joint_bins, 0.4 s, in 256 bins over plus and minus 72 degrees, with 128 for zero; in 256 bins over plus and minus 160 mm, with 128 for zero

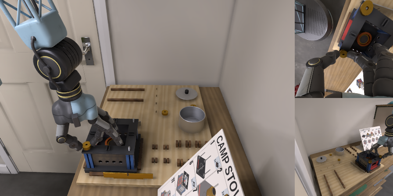R joints -7 25 -8 139 17 15 -31, 486 0 139, 4 1 -100, 97 24 4, 21, tips 0 -24 176, 30 95 176, 0 20 177, -30 95 176. Torso joints 589. Base. Camera 646 -483 634, 5 81 -58, 100 -7 -2

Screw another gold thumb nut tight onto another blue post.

103 131 103 128 155 132 188 9 128 128 128 128 128 128 128 128 128 128 128 128 128 128 128 128
